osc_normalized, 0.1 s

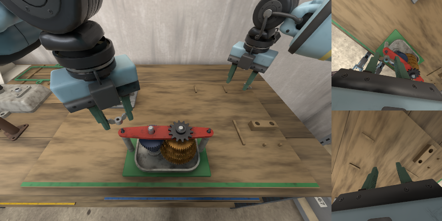R 590 -258 124, 2 -2 -100, -69 -72 0, 49. L 386 104 180, 0 0 -100, 50 -87 0, 41. Base. Head 0 49. Camera 220 0 396, 66 0 -75, 0 -100 0

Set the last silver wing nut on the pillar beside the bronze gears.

[0.106, -0.121, -0.049, -0.004, 0.004, -0.061, 0.10, 0.000, 0.000, 0.000, 0.000, 0.000, 0.000, 0.97, 0.000, 0.000, 0.000, 0.000, 0.000]
